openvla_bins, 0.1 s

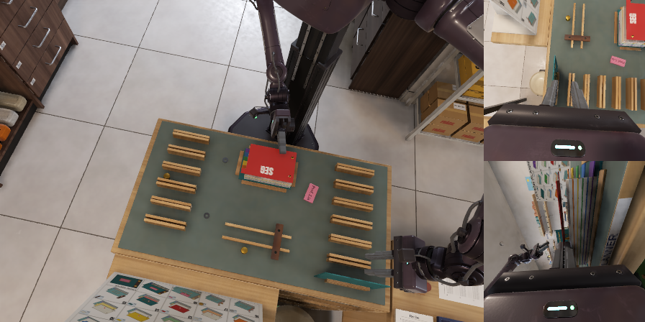R 128 -32 1040, 2 91 -40, -6 40 91, 0. L 308 247 784, -55 27 79, 20 -88 43, 26. Base. Camera 988, 6 -40 -91

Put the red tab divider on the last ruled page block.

128 128 128 128 128 128 0 134 140 131 120 126 129 59 128 128 128
